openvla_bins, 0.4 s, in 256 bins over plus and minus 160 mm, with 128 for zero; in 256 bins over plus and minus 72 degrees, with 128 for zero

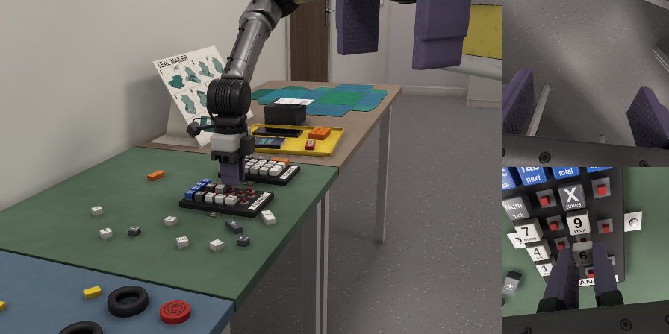R -38 22 1119, 3 94 33, 39 -32 86, 17. L 118 -101 432, 4 94 33, -38 -29 88, 94. Camera 1207, -4 -94 -33

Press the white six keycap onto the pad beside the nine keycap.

131 139 132 128 128 128 28 128 128 128 128 128 128 255
